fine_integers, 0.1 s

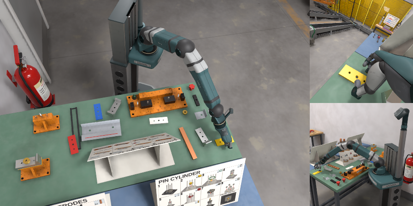R 670 -427 25, 25 15 -96, 52 -85 0, 32, tips 16 15 108, 16 79 108, 6 43 74. Base. Camera 332 -1043 1259, -9 50 -86, 96 28 7
67020,-42738,2507,-29184,-8251,-4414,3166,1561,1452,10756,1566,7896,10832,598,4340,7420,0,0,0

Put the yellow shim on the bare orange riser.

66962,-42402,1293,-29108,-8350,-4291,3198,1636,1388,10822,1552,7897,10824,599,4343,7368,-3,0,1
